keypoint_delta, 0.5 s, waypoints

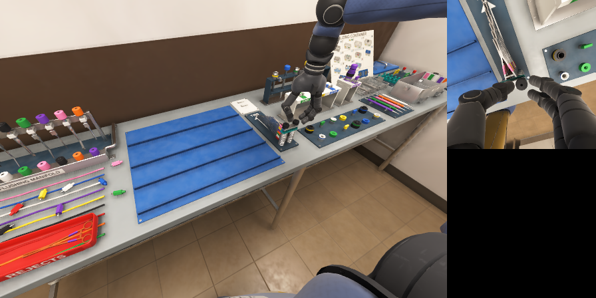R 291 406 594, 0 100 0, 100 0 4, 26, tips 0 -25 176, 15 23 178, -15 24 178. Base. Head -14 44. Camera 537, 0 70 71, 100 0 0

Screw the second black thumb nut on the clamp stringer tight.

R500507500514501463489501535t500500500i500500500m500500500 B500500500 E501500
